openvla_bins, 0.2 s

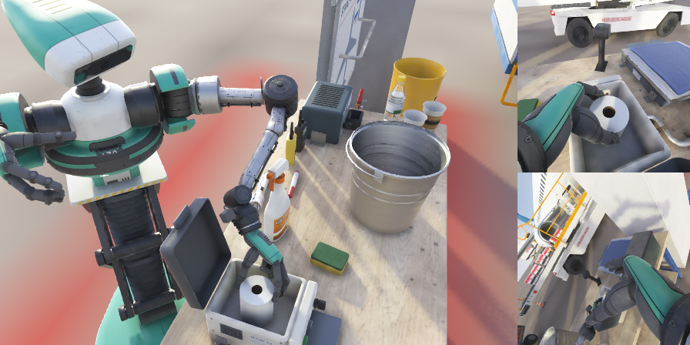R -344 -20 692, 97 8 23, 8 80 -59, 96, tips 15 -12 123, 21 106 124, 4 106 125, -13 107 122, -28 104 102. L -1 274 925, -22 97 10, -93 -24 26, 74, tips 16 -2 126, 23 -92 127, 6 -90 125, -10 -43 56, -22 -42 51. Camera 925, 0 -77 -64

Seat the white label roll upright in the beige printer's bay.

128 128 128 128 128 128 255 128 128 128 128 128 128 128 128 128 128 128 128 128 128 128 128 127 127 128 128 128 200 128 130 128 128 126 128 128 126 128 128 128 128 128 128 128
